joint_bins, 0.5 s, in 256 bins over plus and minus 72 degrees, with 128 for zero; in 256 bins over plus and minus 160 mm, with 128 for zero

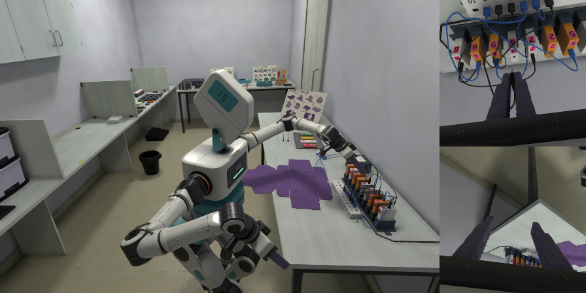R joints 112 86 -87 109 -63 82 152, 427 -329 212, 33 47 -82, -82 57 0, 70. L joints 114 49 -103 92 -112 78 -111, 643 338 216, 62 25 -75, -40 92 -3, 9. Torso joints 243. Base. Camera 588 -924 860, -45 79 -40, 88 47 -6

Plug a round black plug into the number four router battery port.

128 128 128 128 128 128 128 139 117 123 126 109 123 113 120 0 128 128 128 128
